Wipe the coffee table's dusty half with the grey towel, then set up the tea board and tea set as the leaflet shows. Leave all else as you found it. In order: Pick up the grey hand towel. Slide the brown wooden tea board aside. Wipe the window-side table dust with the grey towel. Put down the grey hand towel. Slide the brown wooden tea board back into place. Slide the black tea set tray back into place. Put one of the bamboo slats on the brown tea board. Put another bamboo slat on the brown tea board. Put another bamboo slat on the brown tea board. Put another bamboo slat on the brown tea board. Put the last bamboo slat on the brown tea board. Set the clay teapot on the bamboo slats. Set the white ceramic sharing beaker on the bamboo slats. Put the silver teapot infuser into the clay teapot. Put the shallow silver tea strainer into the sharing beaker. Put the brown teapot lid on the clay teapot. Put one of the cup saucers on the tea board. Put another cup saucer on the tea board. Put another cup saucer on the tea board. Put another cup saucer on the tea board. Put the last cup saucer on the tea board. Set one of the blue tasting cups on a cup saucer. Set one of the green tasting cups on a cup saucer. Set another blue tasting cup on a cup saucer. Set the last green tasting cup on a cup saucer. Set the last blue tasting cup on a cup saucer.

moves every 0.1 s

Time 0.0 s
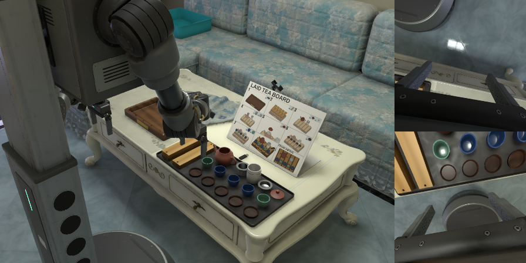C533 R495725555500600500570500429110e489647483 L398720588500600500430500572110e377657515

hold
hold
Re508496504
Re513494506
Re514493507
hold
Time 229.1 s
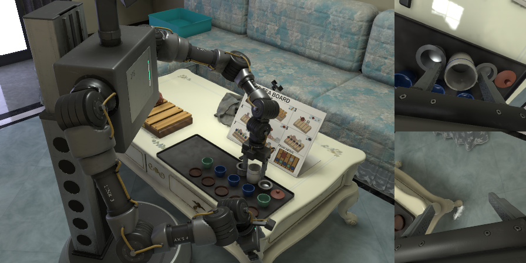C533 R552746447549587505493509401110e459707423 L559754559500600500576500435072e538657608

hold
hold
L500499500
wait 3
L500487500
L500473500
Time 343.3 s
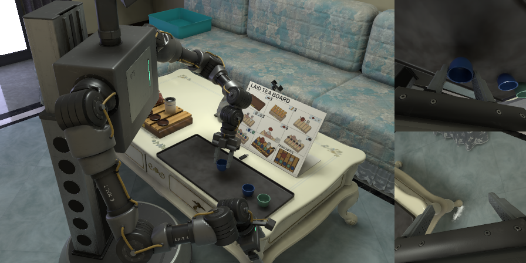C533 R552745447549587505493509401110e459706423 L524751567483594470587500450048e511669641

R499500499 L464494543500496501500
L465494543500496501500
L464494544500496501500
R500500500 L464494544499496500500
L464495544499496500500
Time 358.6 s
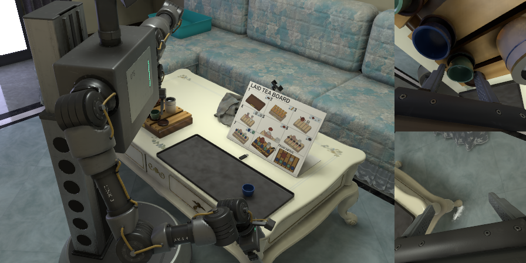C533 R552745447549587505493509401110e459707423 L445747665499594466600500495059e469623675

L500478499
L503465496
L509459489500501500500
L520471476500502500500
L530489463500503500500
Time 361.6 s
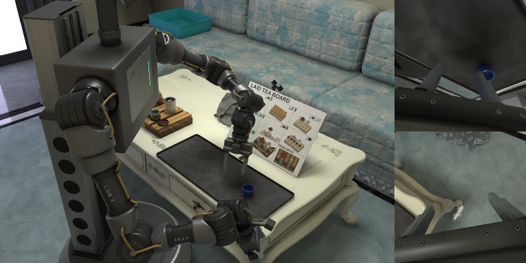C533 R552746447549587505493509401110e459707423 L539749550486594468592500461065e522672624

L532506460501503499500
L525505468501503500500
L519503477500502499500
R501500501 L510502489
hold
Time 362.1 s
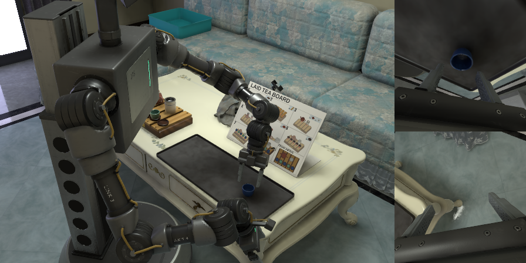C533 R552746447549587505493509401110e459707423 L551752536485594469590500457065e530672607

L500500501500500500500
R499500499 L500500500
hold
hold
L499509500
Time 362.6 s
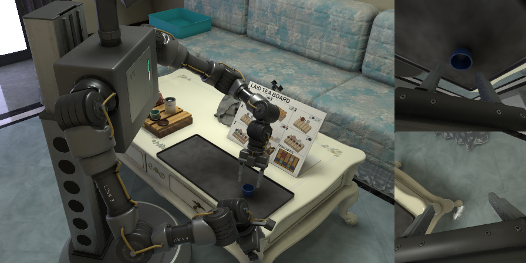C533 R552746447549587505493509401110e459707423 L551752535485594469590500457065e530672607

L499518500
L498522501
L500518500
L500511500
L500504500500500500481
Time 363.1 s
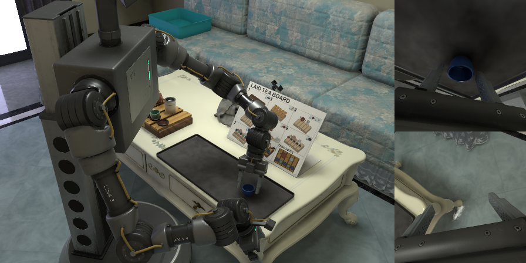C533 R552746447549587505493509401110e459707423 L550760536485594469590500457065e529676604

L500501500
L500501500
L500500500
hold
hold
L497490504
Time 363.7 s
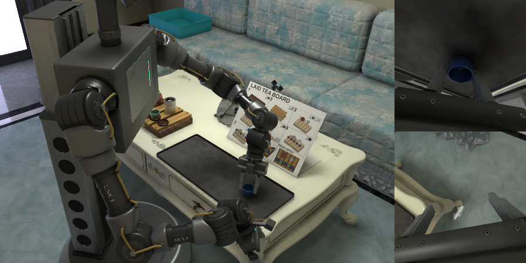C533 R552746447549587505493509401110e459707423 L550760536485594469590500457049e529676604

L493481509
L484478521500498499500e494490533
L473482533500497500500
R500500501 L467486542500496500500
L466489543500495501500
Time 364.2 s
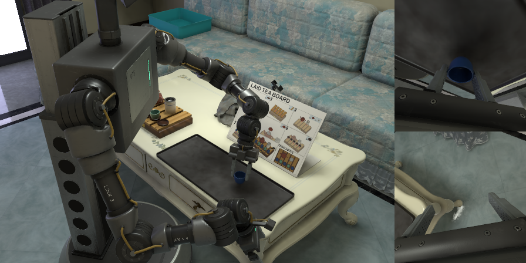C533 R552746447549587505493509401110e459707423 L541751548487594469592499460049e523672622

R500500499 L465492543500495501500
L465493542499496501500
L464493544499496500500
L465493544500496500500
L465493544500496500500
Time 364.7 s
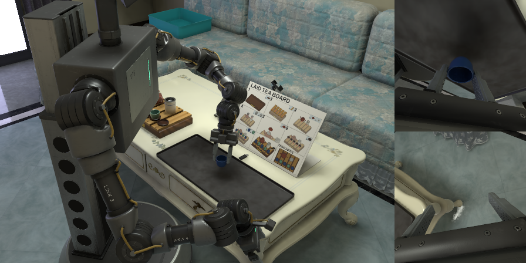C533 R552746447549587505493509401110e459706423 L523748570490594468595499468049e507666646

L465494543500496501500
L464494544500496501500
L464494544500496501500
L465493544500496500500
L466493543499496500500
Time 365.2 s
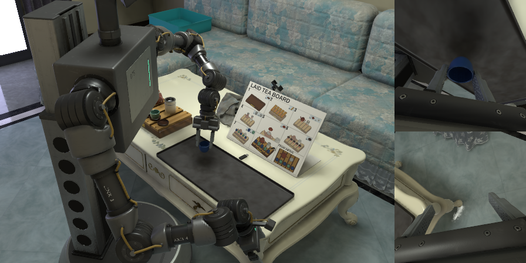C533 R552746447549587505493509401110e459706423 L505744592491594467597500475049e489651664

L465494544499496500500
L465494544500496500500
L465493544500496500500
L465493544500496500500
L465493544500496500500
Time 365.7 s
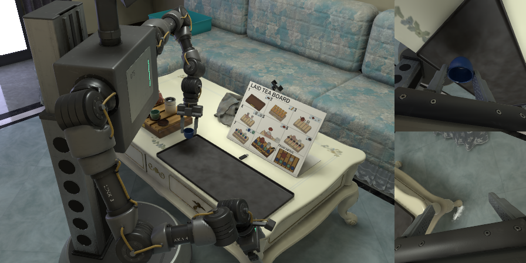C533 R552746447549587505493509401110e459706423 L488741614494594466598500482049e476627673

L465494545500496500500
L465494544500495500500
L465494544500495500500e490473500
L465495544500495500500e491479500
R500499501 L465497545500495500500e496488499
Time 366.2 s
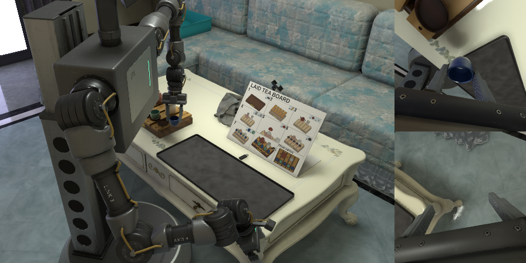C533 R552746447549587505493509401110e459707423 L470738636497594466599500490049e471611674

L465502543500496500500e498497500
L469508539500496500500e499508501
L478513527
R500500499 L486516516
L495512506
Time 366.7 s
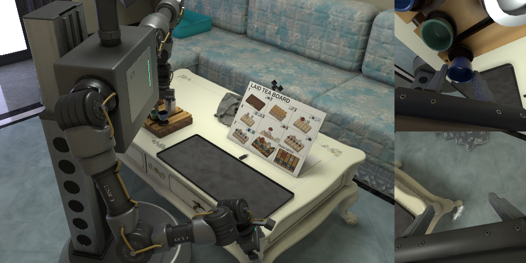C533 R552745447549587505493509401110e459707423 L457742652498594466600500495049e471615674

hold
hold
hold
L499503499
L499507499
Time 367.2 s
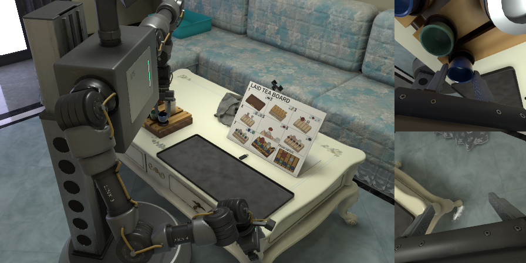C533 R552746447549587505493509401110e459707423 L456745653498594466600500495049e471616674

L499510499
L500509500
L500506499
hold
hold
L500500500500500500511
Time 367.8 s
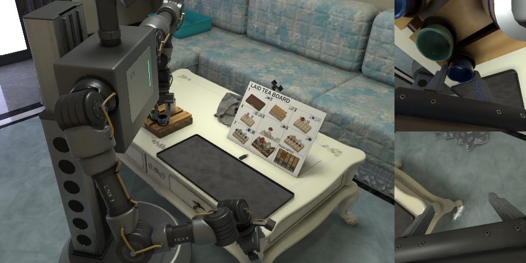C533 R552746447549587505493509401110e459707423 L456748653498594466600500495049e471620674

L500499500
hold
L500497500
L500488500
L500476500
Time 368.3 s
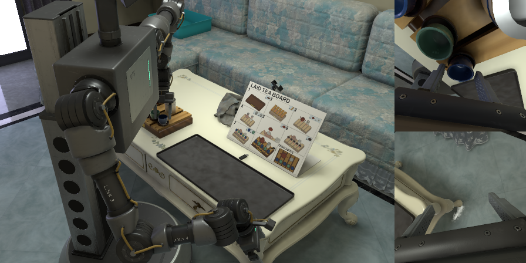C533 R552746447549587505493509401110e459707423 L456746653498594466600500495060e471618674

L499461500
L500450499
L504444495
L510446488500500500509
L520452478
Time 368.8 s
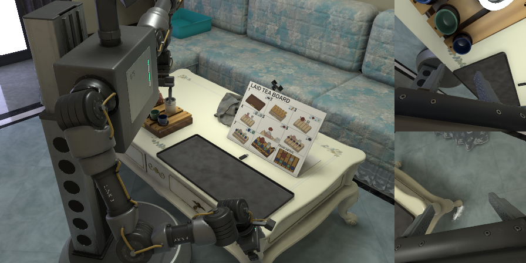C533 R552745447549587505493509401110e459707423 L458722651498594467600500495060e471594670

L527461470499500500518
L533471463
L535480460499500500509
L537485459
L535487461500500500504
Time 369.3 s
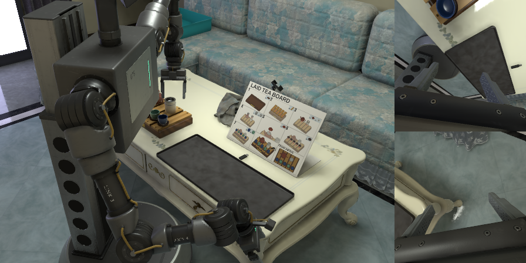C533 R552746447549587505493509401110e459707423 L474708633498594466600500495086e474579663

R500500501 L528489469
L520492477
R500500501 L511496488
hold
hold
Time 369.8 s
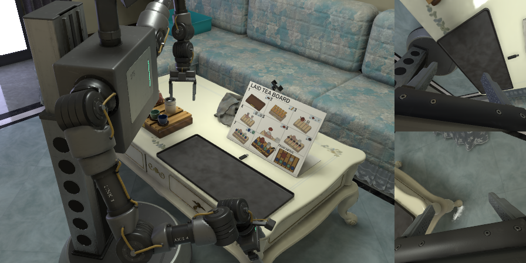C533 R552746447549587505493509401110e459707423 L483704623498594466600500495090e477578661

R500500499 L500500499
hold
hold
hold
hold
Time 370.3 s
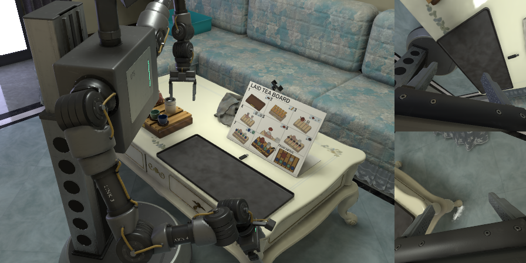C533 R552746447549587505493509401110e459707423 L483704623498594466600500495090e477578662

hold
hold
hold
hold
hold
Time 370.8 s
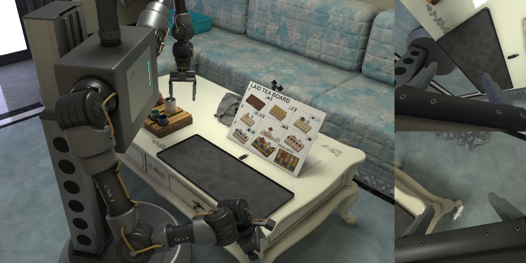C533 R552746447549587505493509401110e459707423 L483704623498594466600500495090e477578662

done
